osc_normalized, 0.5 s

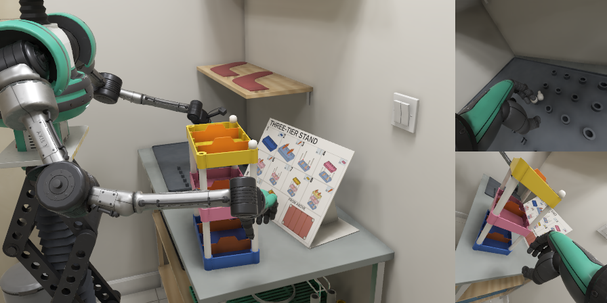R 481 -322 186, 11 28 -95, 35 89 31, 29, tips 15 25 124, 21 69 125, 4 69 125, -12 70 122, -28 72 109. L 504 481 92, 21 -10 -97, -43 -90 0, 35, tips 15 -22 124, 24 -72 126, 6 -72 125, -10 -40 66, -22 -39 60. Base. Camera 321 -1188 694, 12 93 -34, 99 -14 -4

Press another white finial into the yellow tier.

[0.000, 0.000, 0.000, 0.000, 0.000, 0.000, 0.38, 0.000, 0.000, 0.000, 0.000, 0.000, 0.000, 0.000, 0.000, 0.000, 0.000, 0.000, 0.000, 0.000, 0.000, 0.000, 0.017, 0.265, -0.050, -0.014, 0.001, 0.279, 0.26, 0.000, 0.000, 0.000, 0.000, 0.000, 0.000, 0.000, 0.000, 0.000, 0.000, 0.000, 0.000, 0.000, 0.000, 0.000, 0.000, 0.000, 0.000]
